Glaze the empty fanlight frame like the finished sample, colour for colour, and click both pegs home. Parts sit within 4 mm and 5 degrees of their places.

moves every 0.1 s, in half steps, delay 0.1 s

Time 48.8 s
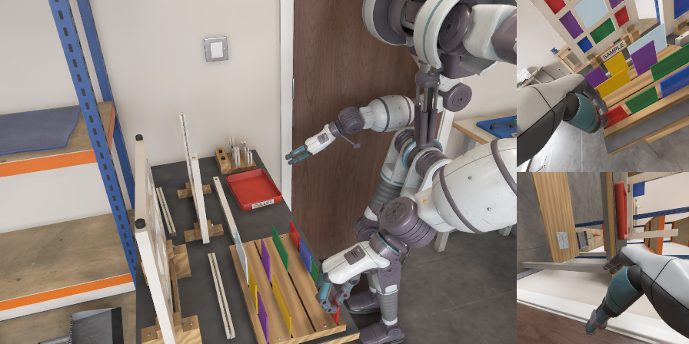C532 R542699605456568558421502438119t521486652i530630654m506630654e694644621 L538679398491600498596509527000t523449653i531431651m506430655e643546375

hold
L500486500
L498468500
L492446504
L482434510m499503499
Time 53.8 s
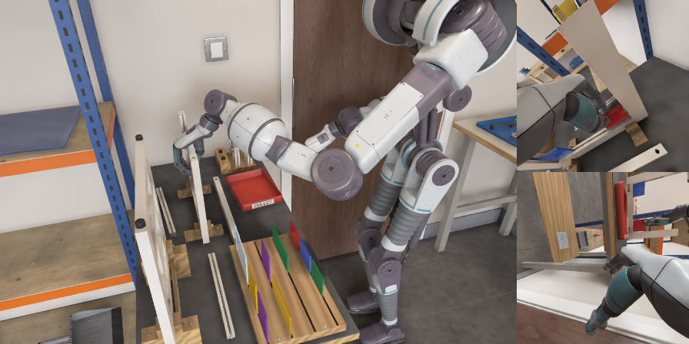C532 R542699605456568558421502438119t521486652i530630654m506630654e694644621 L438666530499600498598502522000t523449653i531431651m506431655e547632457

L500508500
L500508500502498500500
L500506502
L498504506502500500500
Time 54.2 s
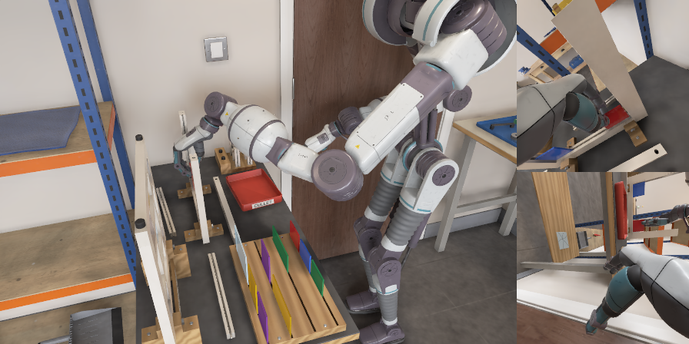C532 R542699605456568558421502438119t521486652i530630654m506630654e694644621 L438668530499600499597501523000t523449653i531431651m506431655e547633457

L498500508
L498500506502500500500
L500502506
L500502506502500500500
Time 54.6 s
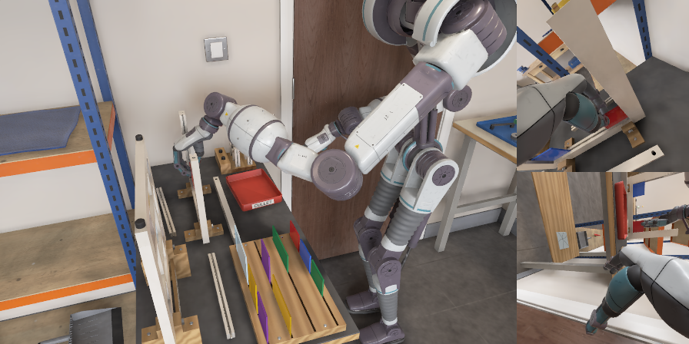C532 R542699605456568558421502438119t521486652i530630654m506630654e694645621 L437668532499600500597501522000t523449653i531431651m506431655e547633458

L498502506504500502500
hold
hold
hold
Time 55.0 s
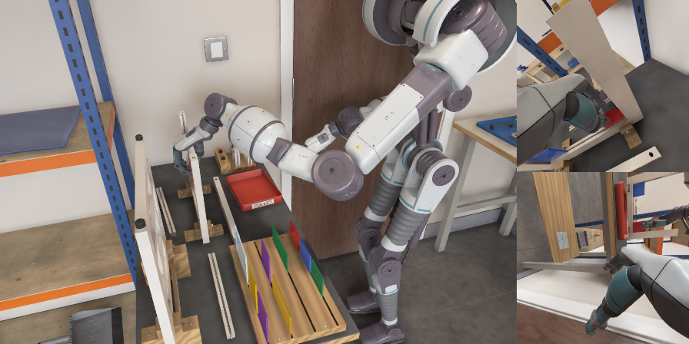C532 R542699605456568558421502438119t521486652i530630654m506630654e694644621 L437668532498600502597502523000t523449653i531431651m506431655e547634458

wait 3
Lt501511500i500493500m500492500
Lt503509499i499493500m501492500
Lt504508498i498492499m501492499
L500500502t500514500i499493499m501492499
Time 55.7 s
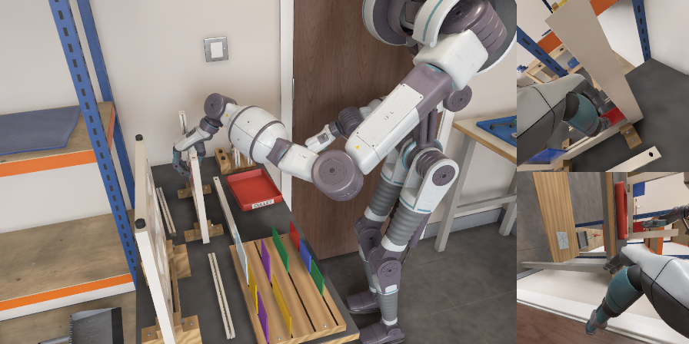C532 R542699605456568558421502438119t521486652i530630654m506630654e694644621 L437668532498600502597502522013t526457652i530425651m507424655e547634458

Lt497511501i500490502m499491500
Lt496508502i501494503m499493501
Li500499502
Li500500502
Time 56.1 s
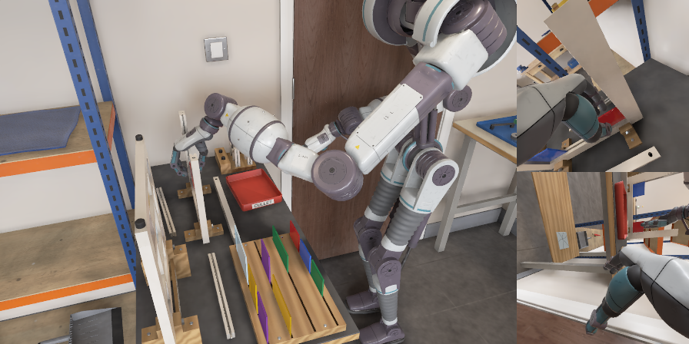C532 R542699605456568558421502438119t521486652i530630654m506630654e694644621 L437668533498600502597502522031t522468653i530417653m506416655e547634459

Lt499500500
hold
hold
hold
L500484500
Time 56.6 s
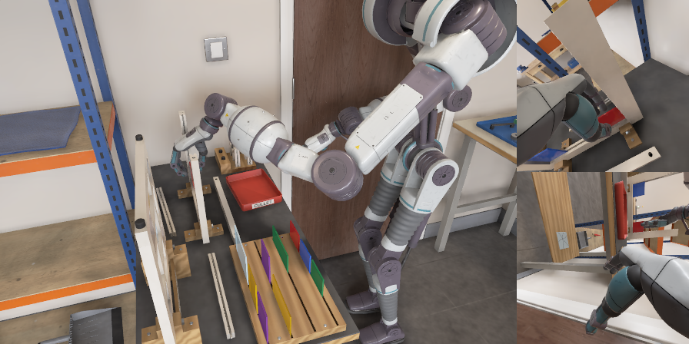C532 R542699605456568558421502438119t521486652i530630654m506630654e694644621 L437668533498600502597502523031t522468653i530416654m506416655e547634459

L502466500
L512448502e488482492
L528448509500500498500
L554460519
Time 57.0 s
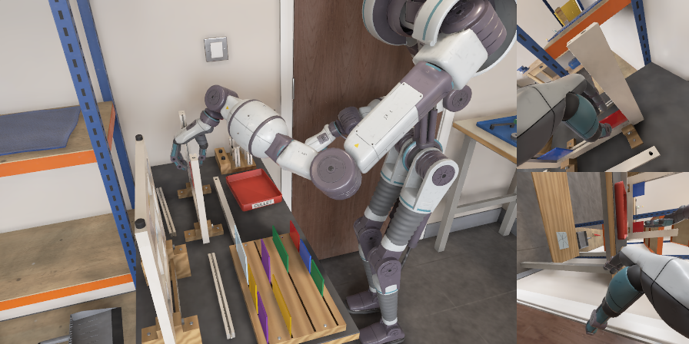C532 R542699605456568558421502438119t521486652i530630654m506630654e694645621 L440659533498600502597502523031t522468653i530416654m506416655e546631457

L579480530502498498500m500500499
L589494546e522526504
L585498562e516524520
L570506579500498498500e507524542
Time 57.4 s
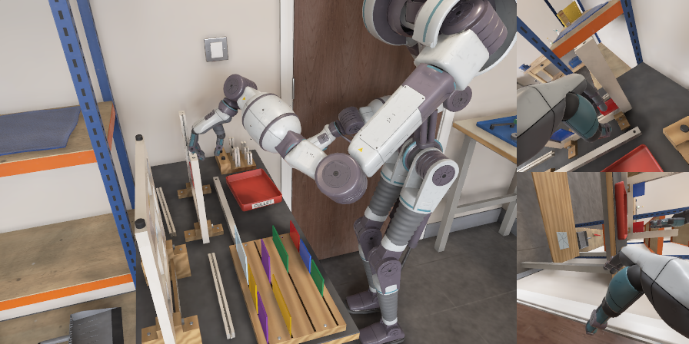C532 R542698605456568558421502438119t521486652i530630654m506630654e694645621 L457656543498600503597502524031t522468653i530416654m506416654e550636458

L560516593e501524560
L552520599502498498500e499522568
L550518599e501520570
L550518597e501518572
